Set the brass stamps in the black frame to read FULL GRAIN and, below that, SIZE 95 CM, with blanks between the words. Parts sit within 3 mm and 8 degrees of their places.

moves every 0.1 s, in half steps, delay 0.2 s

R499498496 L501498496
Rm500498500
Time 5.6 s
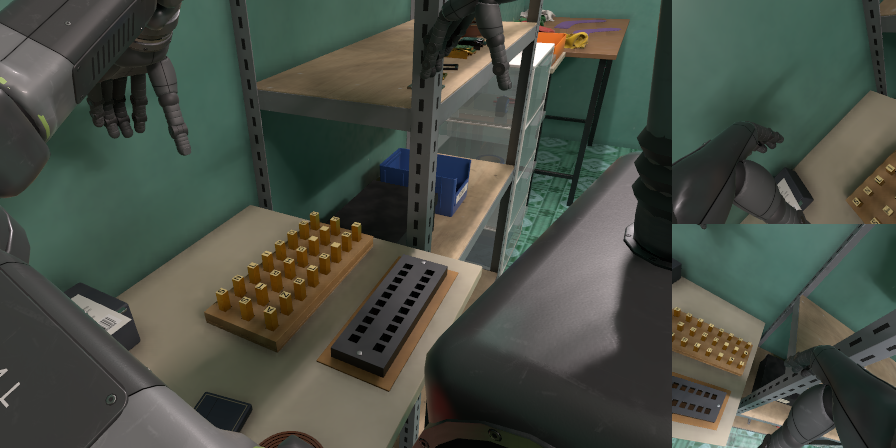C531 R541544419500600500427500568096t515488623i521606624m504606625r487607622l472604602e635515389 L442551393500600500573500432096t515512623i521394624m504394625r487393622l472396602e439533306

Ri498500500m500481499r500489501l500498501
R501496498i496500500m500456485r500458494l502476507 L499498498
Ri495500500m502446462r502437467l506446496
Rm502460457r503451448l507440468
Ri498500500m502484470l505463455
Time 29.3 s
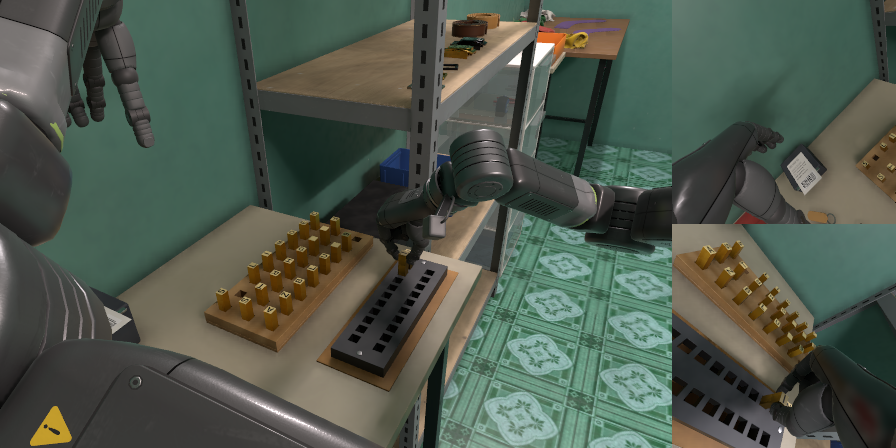C531 R521612411508598521415496553002t515534624i516557625m506545563r490543556l478542551e606600410 L443539368500600500573500432096t515512623i521394624m504394625r487393622l472396602e461533284

R501514498
R502510499t501508497i502492497
R502502499t500503499i500497499
Rt500499500i500501500
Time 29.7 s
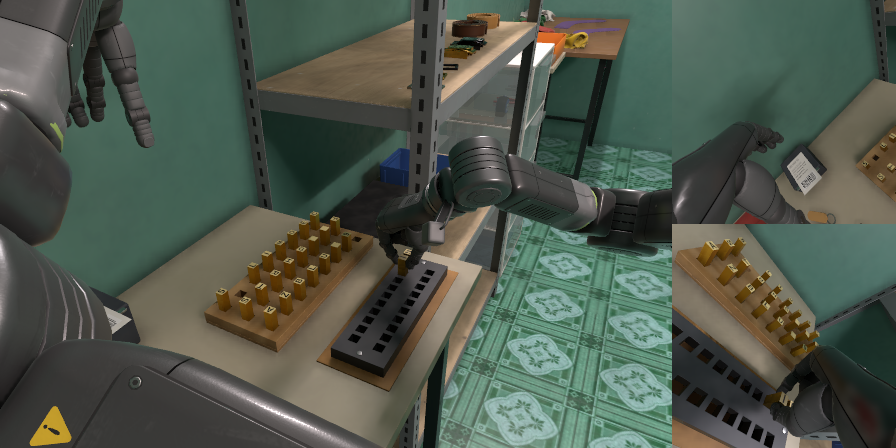C531 R521615411508598521415496553002t515534624i516557625m506545563r490543556l478542551e607601410 L443539368500600500573500432096t515512623i521394624m504394625r487393622l472396602e461533284

R501494498t500499500
R501490498t500498500i500502500
R501474498t500498500i499502500
R498460499500498500500t500497500i499504500e484478511
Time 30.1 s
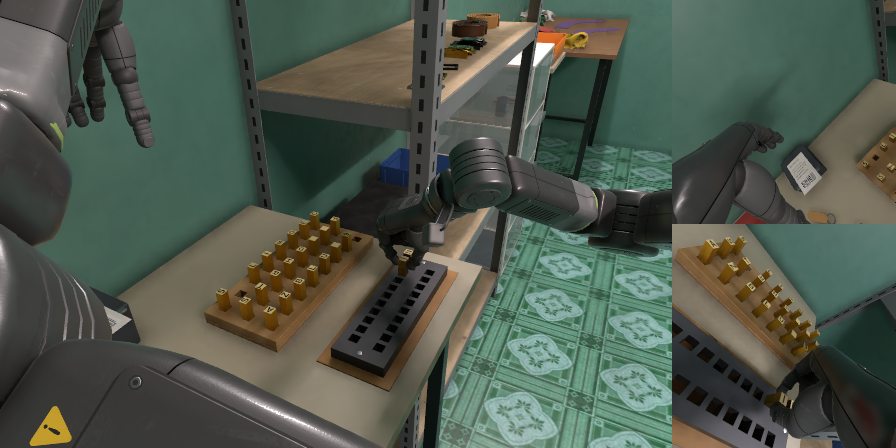C531 R521615411508598521415496553005t515532624i516559626m506545563r490543556l478542551e607601410 L443539368500600500573500432096t515512623i521394624m504394625r487393622l472396602e461533284

R486458496500486500500t500498500
R471468494500472500500i499503500m500500502r500499502l500499501
R451482489499454498500i500502500m500499507r500498506l501498505
R434490488499438498500m500499505r500498504l500499504
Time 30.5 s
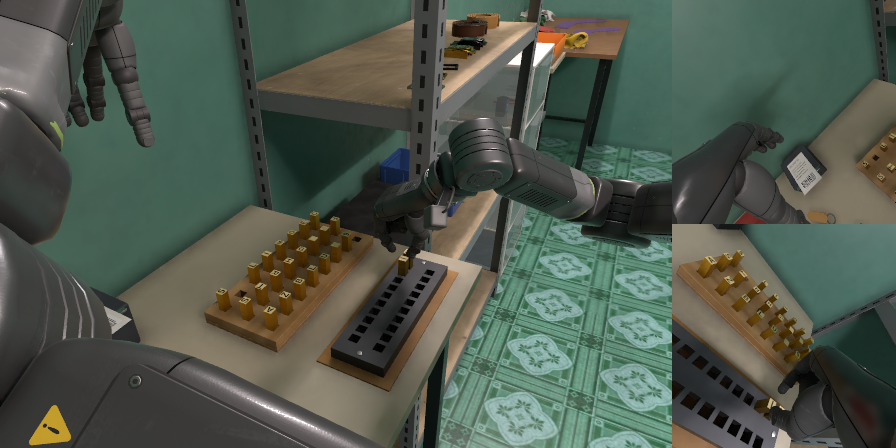C531 R520609410507598521413496550009t515529624i515562626m506545563r490543556l478542551e605597411 L443538368500600500573500432096t515512623i521394624m504394625r487393622l472396602e461532284

R421494486499424498500m500499507r500497504l501498504
R414496486499418498500m500500505r500499505l501498503
R410498485499414498500m500500505l501499503
R408498484498412501500r500501503
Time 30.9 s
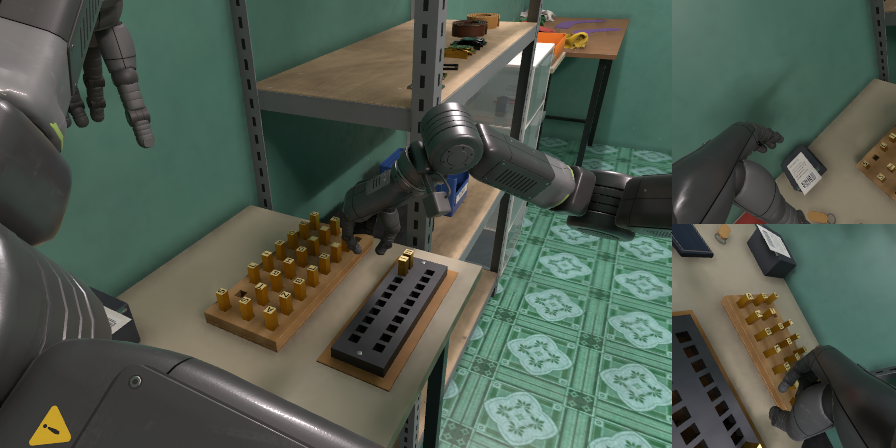C531 R505606408499598522400498505010t515529624i515564626m506543570r490540561l479539556e599594412 L443539368500600500573500432096t515512623i521394624m504394625r487393622l472396602e461532284

R408498484498412501500l500500501
R408498486500414500500r500500501l500500501
R417498487502420499500
R430498488502432499500
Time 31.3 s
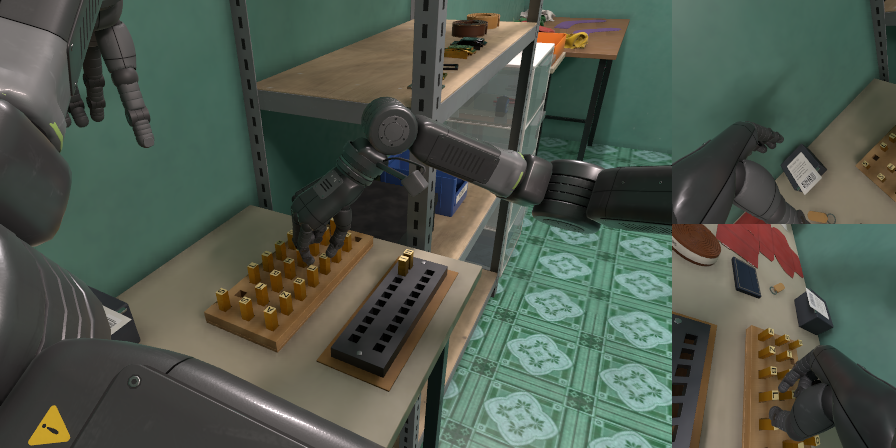C531 R486606405488598517415499447010t515529624i515564626m507544574r490540565l479538559e585589411 L443539368500600500573500432096t515512623i521394624m504394625r487393622l472396602e461532284

R450502492502450499500
R467508493501466502500
R487508498501482502500
hold
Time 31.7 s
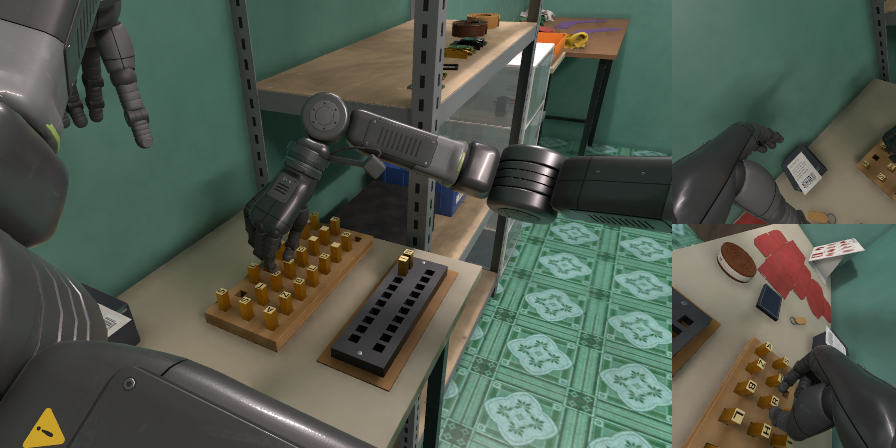C531 R472607403483598511445500416010t515529624i515564626m507544574r490540566l479539559e565579404 L442539368500600500573500432096t515512623i521394624m504394625r487393622l472396602e461532284

hold
hold
R502498499
R500506500
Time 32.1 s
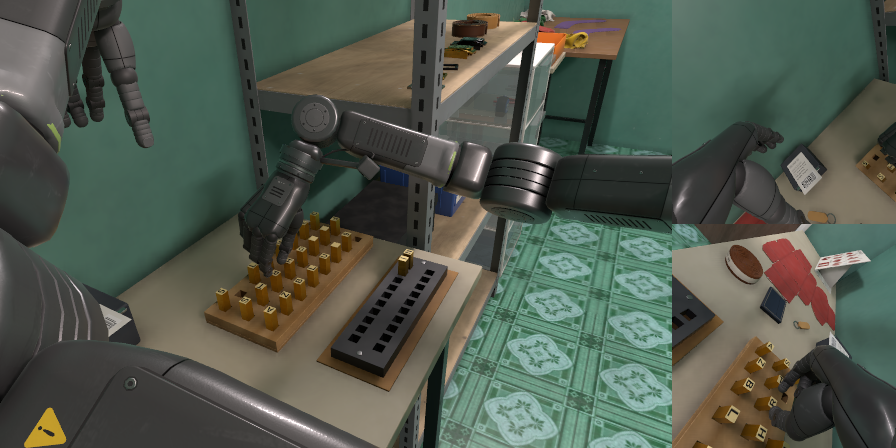C531 R471608402482598510450500414010t515529624i515564626m507544574r490540566l479539559e561578402 L443539368500600500573500432096t515512623i521394624m504394625r487393622l472396602e461532284

R499520502
R499530504t500504500i500494500
R499526502
R500516500t500504500i501494500
R501506498t500504500i501494500
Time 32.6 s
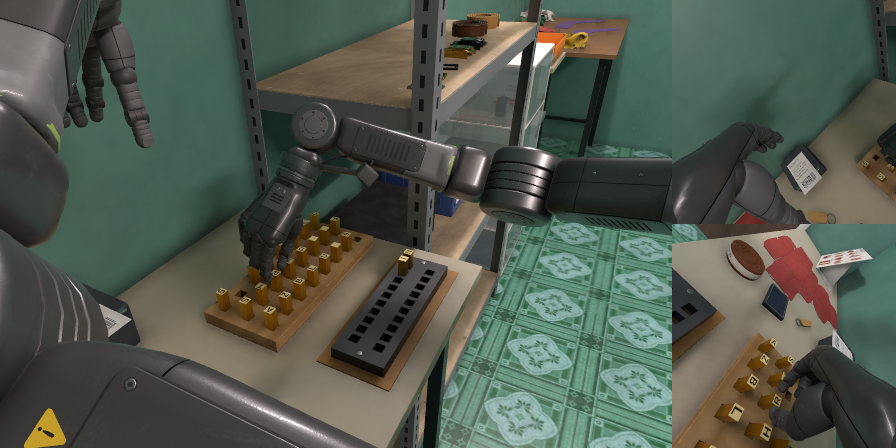C531 R471612403482598510449500414008t515530624i515563626m507544574r490540566l479539559e561579401 L442539368500600500573500432096t515512623i521394624m504394625r487393622l472396602e461532284

R504502499t500499500i500497499
R504502499t501504499i501494498
R504496499t501509497i501491496m500500497r500500497l500501498
R502484499t502513496i502490496l501500497
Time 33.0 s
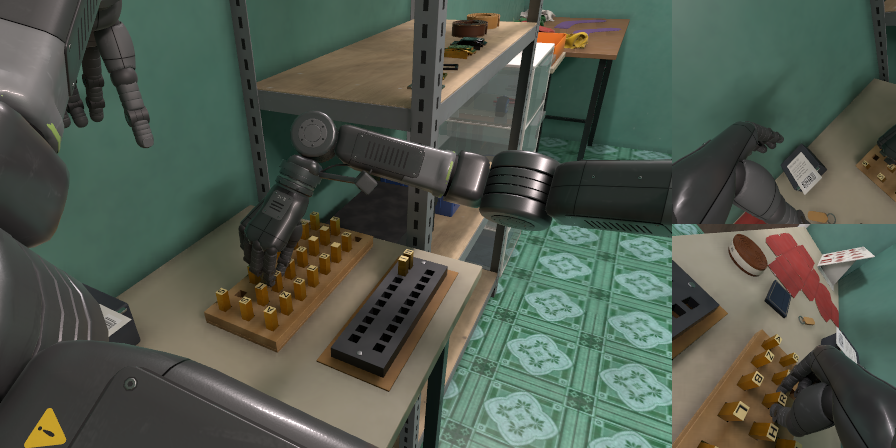C531 R470614403482598510449500414003t515532625i516558626m506544574r490540566l479539559e561580401 L442539368500600500573500432096t515512623i521394624m504394625r487393622l472396602e461532284

R502466499m500500497r500500497l501501497
R502446499i502489497m500500497r500500497l501501497
R506438498500508500500t501511497m500500497
R512440499500520500500m500500497r500500497l500500498
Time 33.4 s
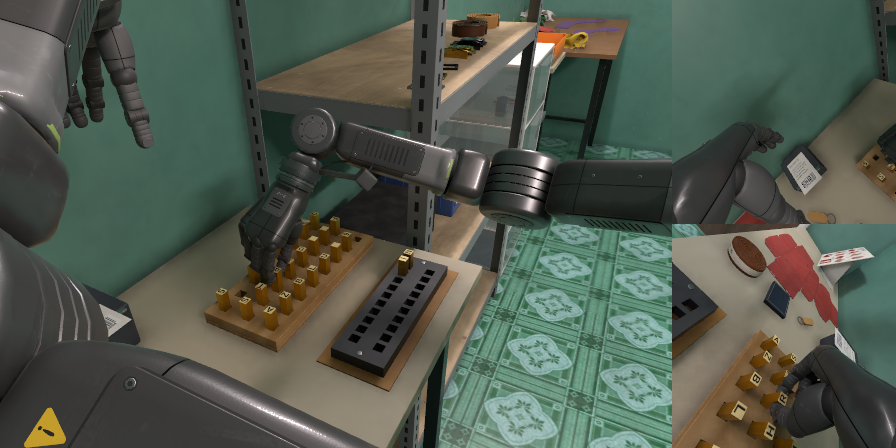C531 R470612403482598510449500414002t515534624i516557625m507544571r491540563l479539556e561579401 L442539368500600500573500432096t515512623i521394624m504394625r487393622l472396602e461532284

R522456498500538500500
R530470497500556500500m500500497r499500497l500500498
R537484497500570500500
R541492496500580500500
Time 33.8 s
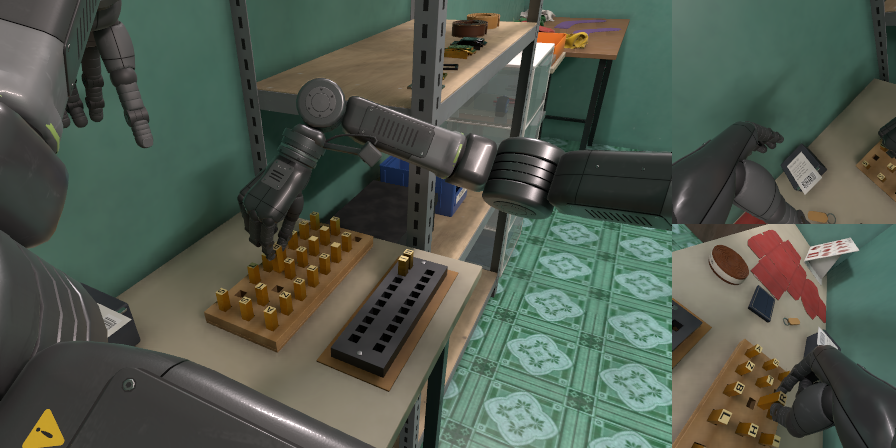C531 R472601403484598513438500421002t515534624i516557626m507544567r491540559l479540554e564577404 L442539367500600500573500432096t515512623i521394624m504394625r487393622l472396602e461532284

R543496496501586502500i501489496m500501497r500501499l500501499
R542498494499588502500
R542498494498588501500
R543496496498588501500r500501499l500501499
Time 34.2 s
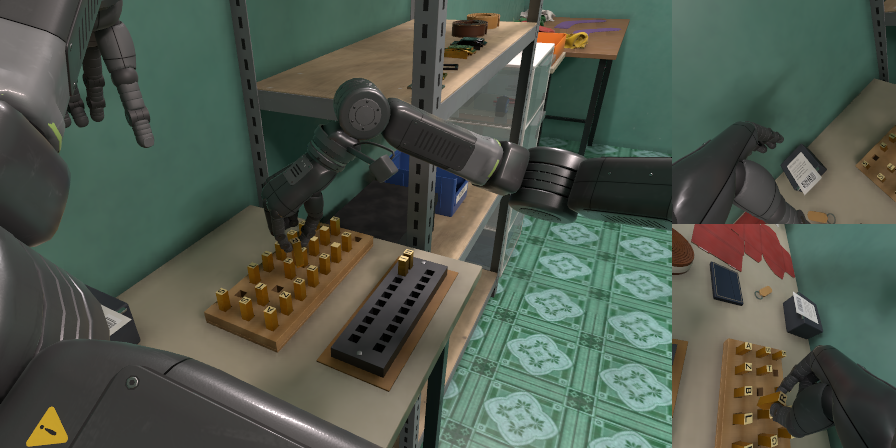C531 R480599403492598520407500464002t515534624i516557626m507544565r490540558l479540552e576583409 L443539368500600500573500432096t515512623i521394624m504394625r487393622l472396602e461532284

R543496498500588500500
R541498498500588500500e480500489
R541498498500588500500r500502499e469498486
R541496498502588499500
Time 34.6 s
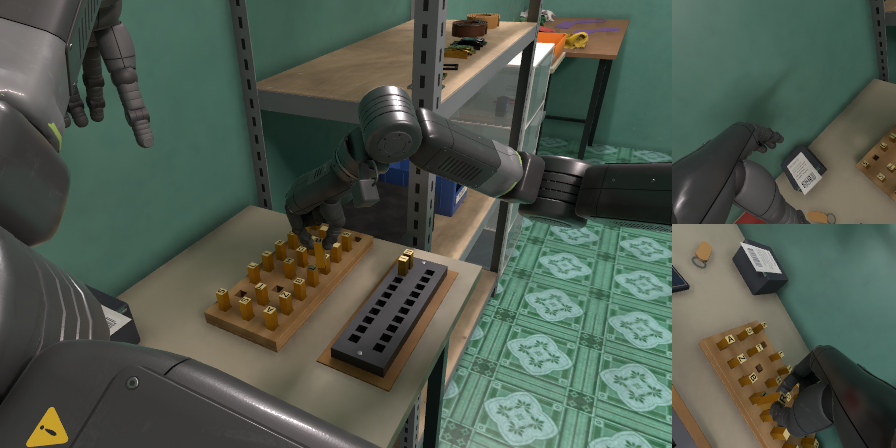C531 R489599403504598520403499524002t515533624i516556626m507545563r490541556l478542551e578586409 L443539368500600500573500432096t515512623i521394624m504394625r487393622l472396602e461532284

R541496496500586500500e468462499
R536496496499578498500e483392528
R537496499499574498500e492344536
R543498504499580498500e487336519
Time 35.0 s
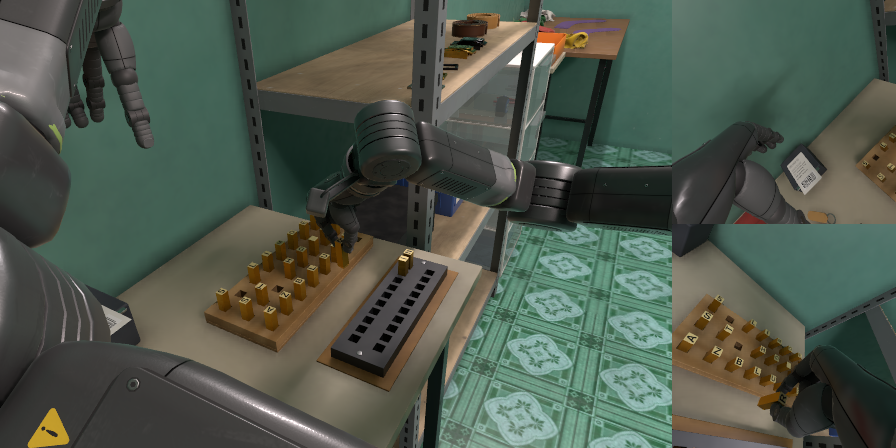C531 R498599402514598515434498575002t515533624i516556626m507545563r490543556l478542551e572584407 L442539368500600500573500432096t515512623i521394624m504394625r487393622l472396602e461533284

R545496503500586500500e480352497
R545496503500590500500e476376482
R544494501500588500500e478402475
R542494500500580500500e481432477
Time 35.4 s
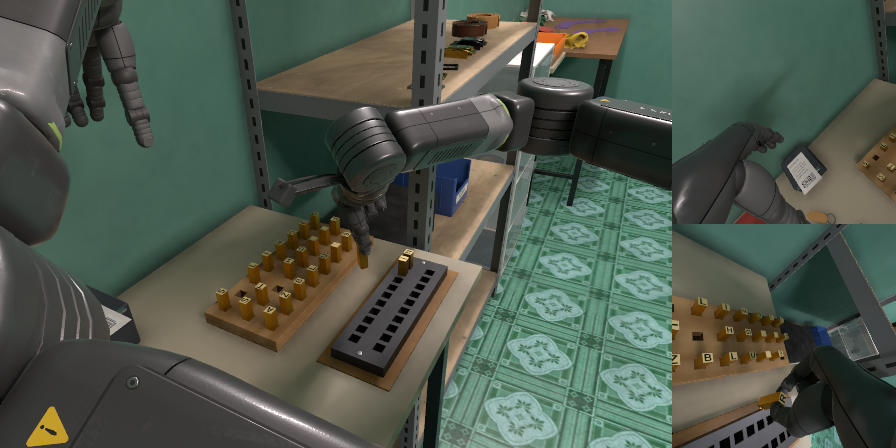C531 R506599402520598505482498598002t515533624i516556626m507545563r490543556l478542551e570554412 L443539368500600500573500432096t515512623i521394624m504394625r487393622l472396602e461532284

R535498498500568500500e486456481
R527508498499552498500e490474486
R518516499500534500500e490480488
R510528499500518500500e491488490
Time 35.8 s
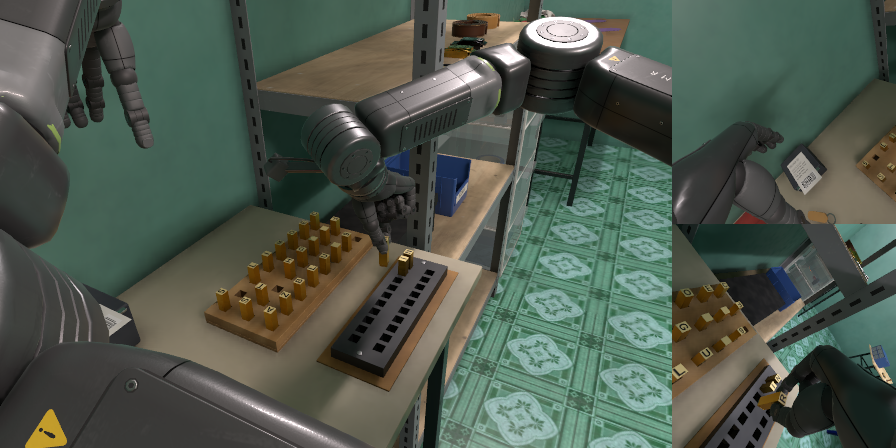C531 R514599402520598495537497593002t515533624i516556626m507545563r490543556l478542551e567539408 L442539368500600500573500432096t515512623i521394624m504394625r487393622l472396602e461533284

R504534499e489496491
R501532498e489496491
R503526497e489500493
R502514499e494498495
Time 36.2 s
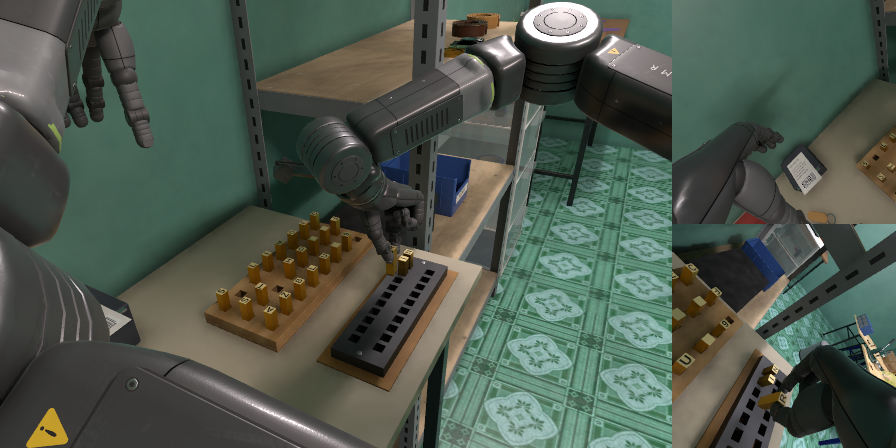C531 R516604402519598491552497585002t515533624i516556626m507545563r490543556l478542551e566536406 L442539368500600500573500432096t515512623i521394624m504394625r487393622l472396602e461532284

hold
hold
hold
hold
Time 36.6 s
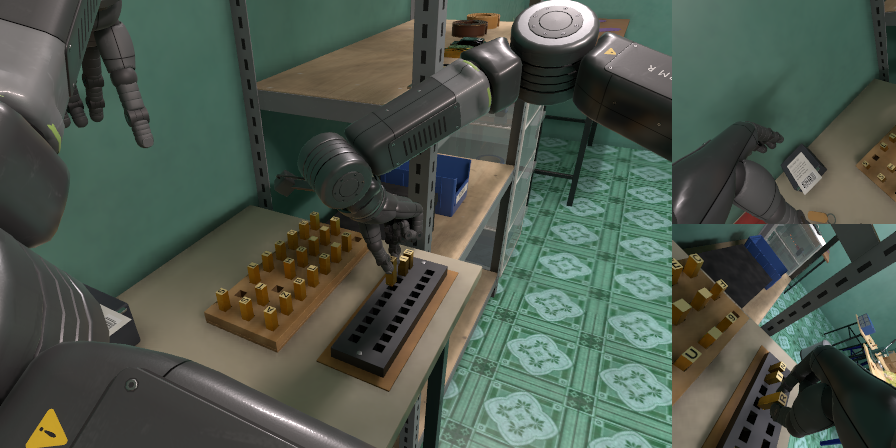C531 R516608402519598491552497585002t515533624i516556626m507545563r490543556l478542551e564535405 L442539368500600500573500432096t515512623i521394624m504394625r487393622l472396602e461533284

hold
hold
R504500499
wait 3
R504500499504498501500
